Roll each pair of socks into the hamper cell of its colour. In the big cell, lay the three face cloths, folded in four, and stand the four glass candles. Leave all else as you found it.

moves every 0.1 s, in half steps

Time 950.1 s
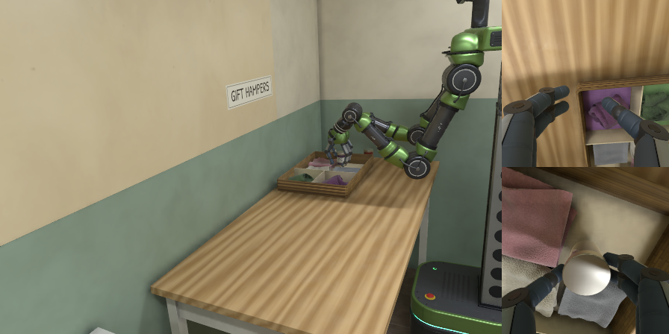C517 R610659792500600500599500489046t500468645i512531646m488531646e703631758 L582635680500600500423500564043t500531645i512471647m488471647e659636652

R500518500
R501522502
R501522502
R501522502
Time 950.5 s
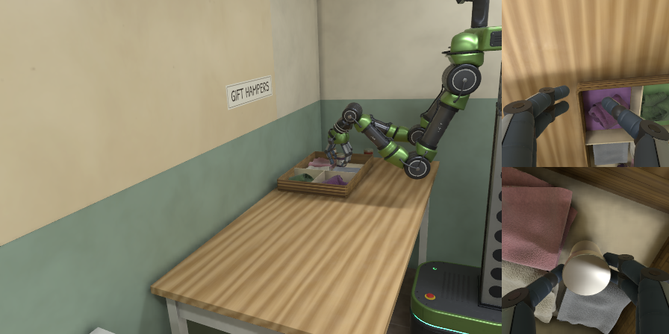C517 R609662792500600500599500489046t500468645i512531646m488531646e704631757 L582635680500600500423500564043t500531645i512471647m488471647e659636652

R500522500
R500518500
R502514499
R502508499
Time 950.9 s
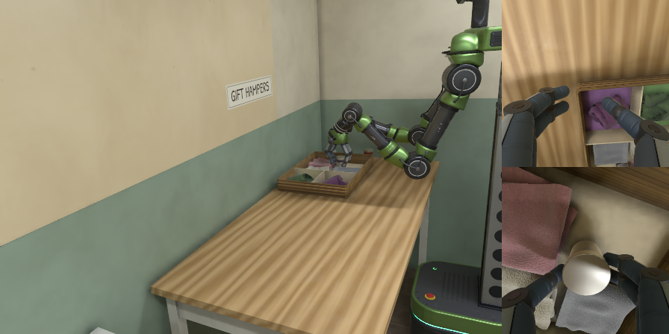C517 R609666792500600500599500489046t500468645i512531646m488531646e704632757 L582635680500600500423500564043t500531645i512471647m488471647e659636652

hold
hold
hold
Rt500511498i500490498m500491498
Rt500501500i500500501m500500501
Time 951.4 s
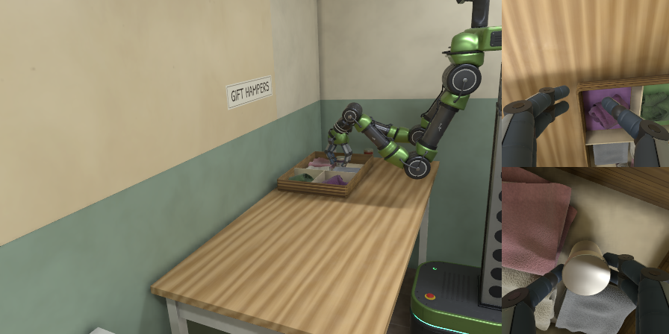C517 R609666792500600500599500489046t500468645i512531646m488531646e704632757 L582635680500600500423500564043t500531645i512471647m488471647e659636652

Rt500499500i500502500m500502500
Rt500498500i500503500m500503500
Rt500497500i500503500m500503500
Rt500492500i500508500m500507500
Rt500491500i500508500m500508500
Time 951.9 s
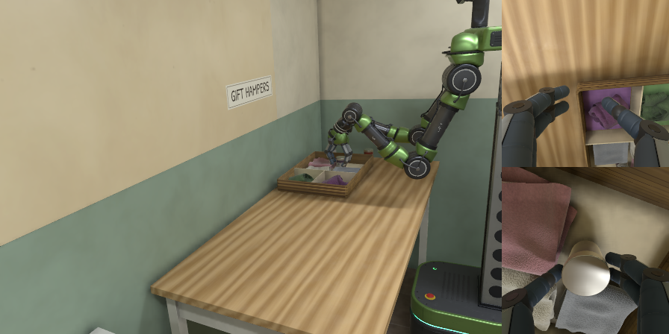C517 R609666792500600500599500489056t500463645i512536647m488536647e704632757 L582635680500600500423500564043t500531645i512471647m488471647e659636652

Rt500494500
hold
hold
R502500499
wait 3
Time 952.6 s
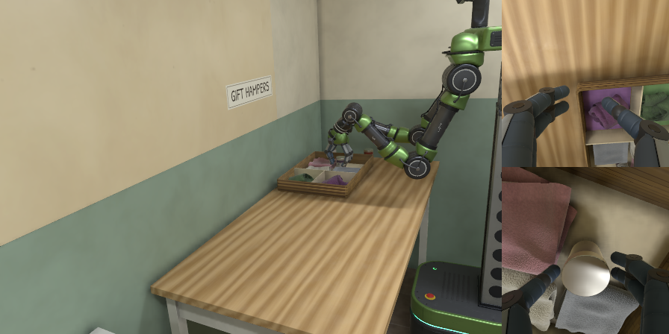C517 R609666792500600500599500489067t500457645i512542647m488542646e704632757 L582635680500600500423500564043t500531645i512471647m488471647e659636652

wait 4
R502496499
R502490499
R502484499
R502478499
R502472499
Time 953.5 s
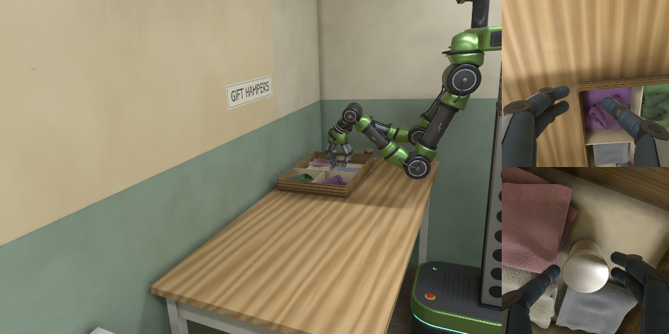C517 R609665792500600500599500489067t500457645i512542647m488542646e704632757 L582635680500600500423500564043t500531645i512471647m488471647e659636652

R502466499
R502460499
R502456499
R502460499
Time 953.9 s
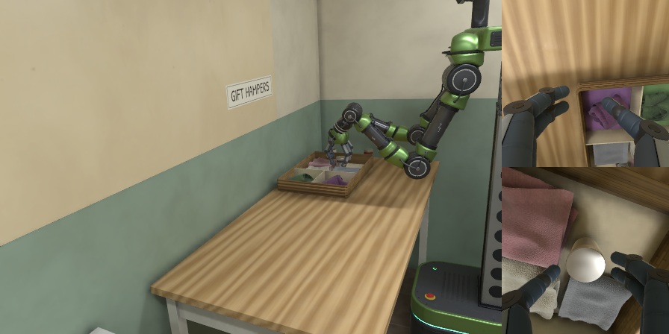C517 R609659792500600500599500489067t500457645i512542647m488542646e703631758 L582635680500600500423500564043t500531645i512471647m488471647e659636652

hold
R502486499
hold
hold
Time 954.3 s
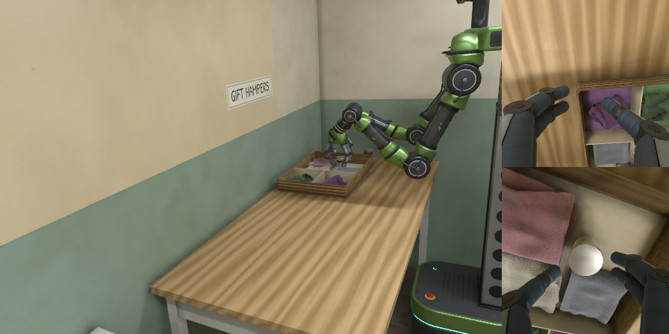C517 R609656792500600500599500489067t500457645i512542647m488542646e702630758 L582635680500600500423500564043t500531645i512471647m488471647e659636652

hold
R503490512t500496500i500504500m500504500
R501480527t500494500i500506500m500506500
R502472551
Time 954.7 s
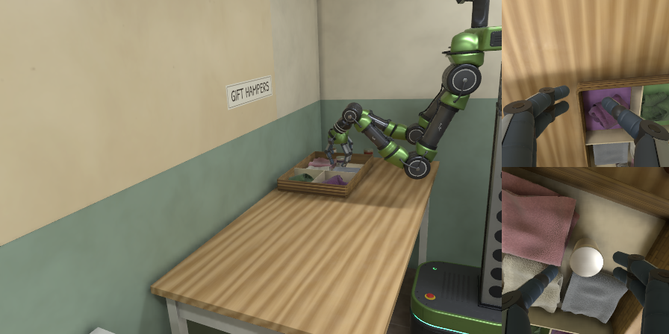C517 R609654794500600500599500489075t500453645i512545647m488546647e701630759 L582635680500600500423500564043t500531645i512471647m488471647e659636652

R501472570
R501476587i500502500
R503482593
R502486597
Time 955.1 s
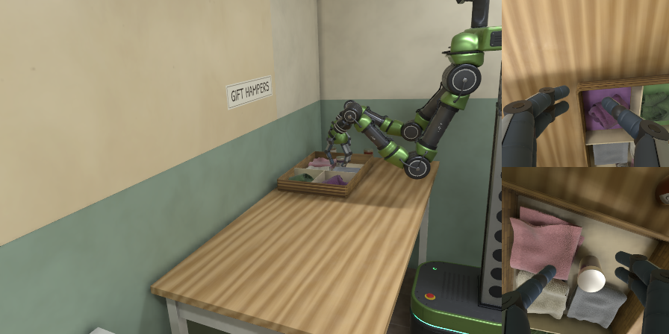C517 R609651807500600500599500489079t500452645i512548647m488547647e698626765 L582635680500600500423500564043t500531645i512471647m488471647e658636652

R502488597
R502492597
R502494597
R502500597
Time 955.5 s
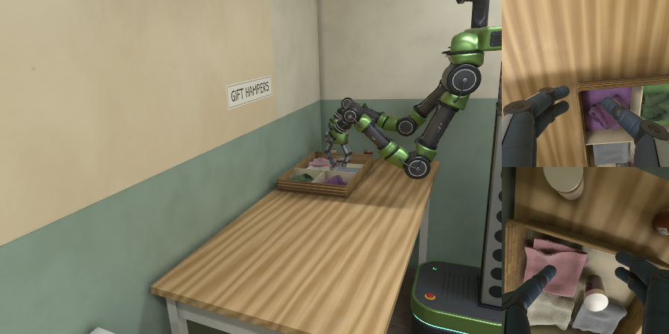C517 R609650823500600499599500489079t500452645i512548647m488547647e696621774 L582635680500600500423500564043t500531645i512471647m488471647e659636652

R500504598
R500510598502500499500
R500514596
R499518594
